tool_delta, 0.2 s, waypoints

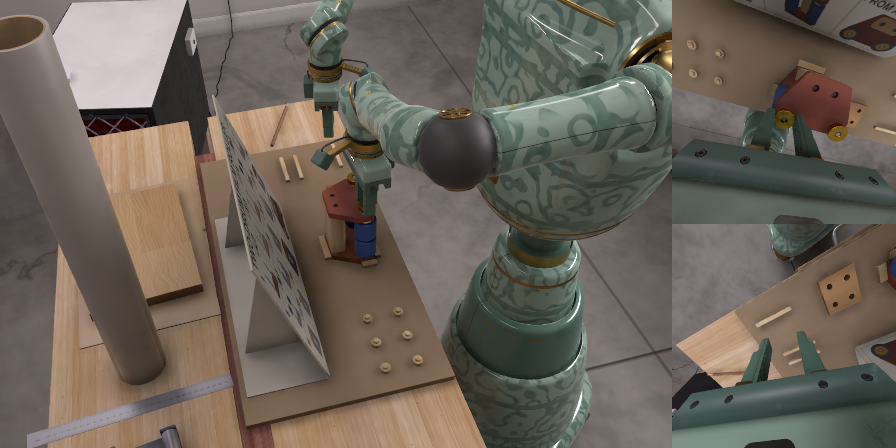R -42 846 1164, 0 100 0, -1 0 -100, 36. L 27 809 883, -1 100 0, -31 0 95, 26. Base. Camera 959, -2 70 72, 100 3 0

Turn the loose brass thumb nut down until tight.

R500500500 L500500500500499556474 B500500500
